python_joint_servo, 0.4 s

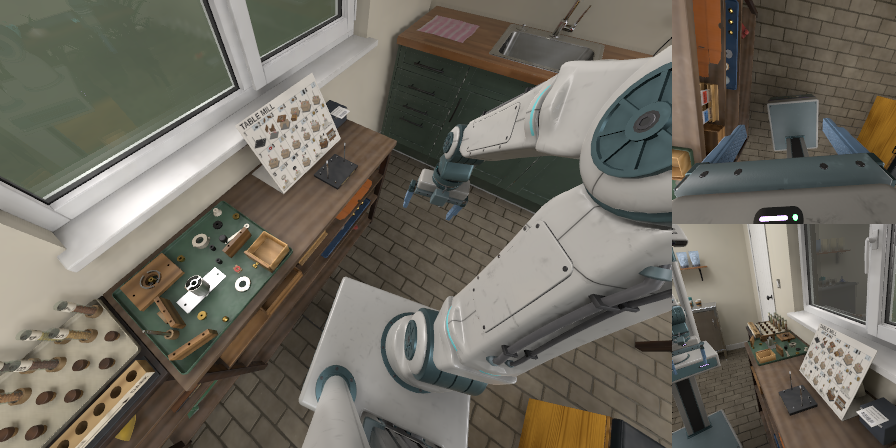R joints -7 7 2 130 0 43 10, 408 56 229, 0 0 -100, 0 -100 0, 110. Torso joints 540. Base. Camera -14 173 754, 47 18 -87, 35 -94 0
arm.servo_j([-0.122, 0.126, 0.039, 2.263, -0.007, 0.752, 0.166])
arm.gripper.move(0.110)
torso.move(0.540)
base.move(0.000, 0.000, 0.000)

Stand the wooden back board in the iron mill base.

arm.servo_j([-0.122, 0.128, 0.039, 2.262, -0.007, 0.752, 0.167])
base.move(0.030, 0.003, 0.210)
